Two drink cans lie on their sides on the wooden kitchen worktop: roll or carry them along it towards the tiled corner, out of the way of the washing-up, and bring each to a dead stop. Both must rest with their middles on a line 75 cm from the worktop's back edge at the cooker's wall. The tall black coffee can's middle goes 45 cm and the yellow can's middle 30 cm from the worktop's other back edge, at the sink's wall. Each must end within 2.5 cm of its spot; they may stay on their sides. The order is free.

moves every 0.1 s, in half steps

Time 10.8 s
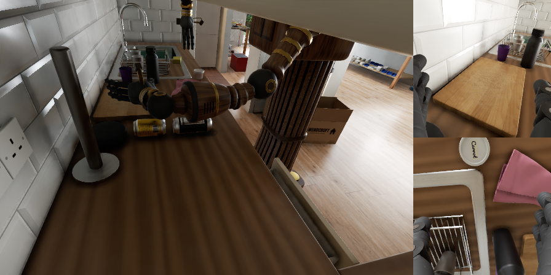C535 R474564582500600500523500403126t500425645i523574647m500574647r477574647e516441618 L438571429440507580580498560126t500576645i523426647m500426647r477426647e550559417

Lt500499500i500501500m500501500r500501500
L504502499497498496500t500491500i500509500m500509500r500509500
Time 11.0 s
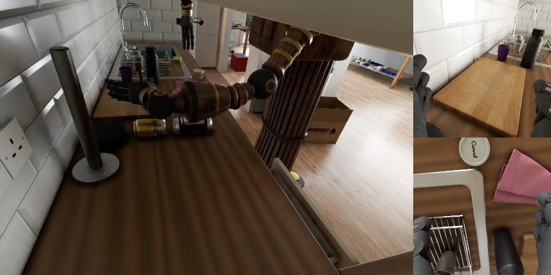C535 R474564582500600500523500403126t500425645i523574647m500574647r477574647e516441618 L438571429440507580580498560126t500575645i523427647m500427647r477427647e550559417

L510504498494494491500t500488500i500512500m500512500r500512500
L522508498491490485500t500489500i500511500m500511500r500511500
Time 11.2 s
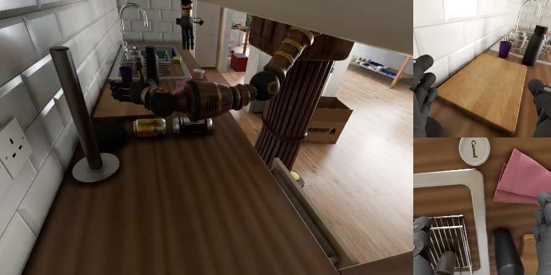C535 R474565582500600500523500403126t500425645i523574647m500574647r477574647e516441618 L439572428438512578578496562113t500567645i523436647m500436647r477436647e553561417

L533510500486484480500t500491500i500511500m500511500r500511500
L543512502484480479500t500493500i500509500m500509500r500509500
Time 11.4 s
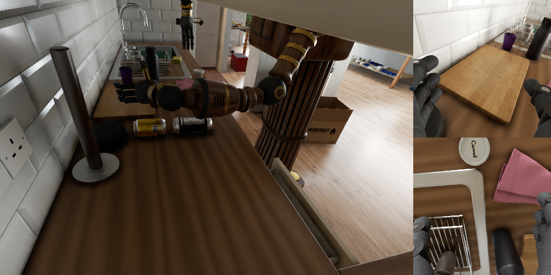C535 R474565582500600500523500403126t500425645i523574647m500574647r477574647e516441618 L443574428435522572573494568103t500562646i523441647m500441647r477441647e559565417

L549514503485478476500t500494500i500504500m500504500r500504500
L551516503485476476500t500494500i500504500m500504500r500504500
